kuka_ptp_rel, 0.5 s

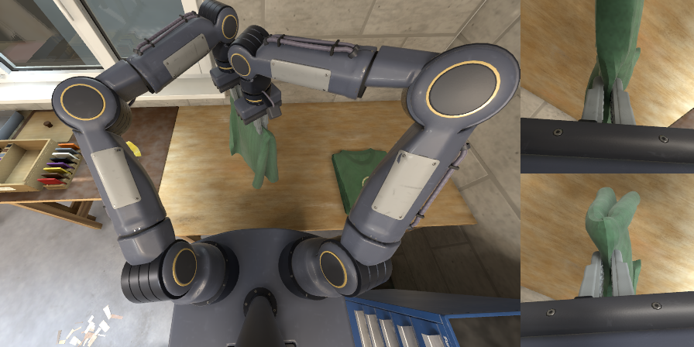R joints -13 33 36 87 -39 86 28, 428 -24 1158, 6 -10 -99, -49 87 -12, 8. L joints 4 51 57 64 -53 92 -104, 553 45 1157, 5 -10 -99, -49 86 -12, 7. Torso joints 589. Base. Head -2 61. Camera 39 -3 1584, 48 -2 -88, -4 -100 0

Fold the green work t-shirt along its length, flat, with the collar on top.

R: PTP_REL {A1 3.16, A2 1.34, A3 2.03, A4 -2.88, A5 -5.88, A6 1.08, A7 -14.13}
R: GRIP(5.7)
L: PTP_REL {A1 1.36, A2 -1.18, A3 -0.16, A4 0.50, A5 -0.65, A6 -4.10, A7 10.61}
L: GRIP(4.6)
SET_torso({t1 -1.2})
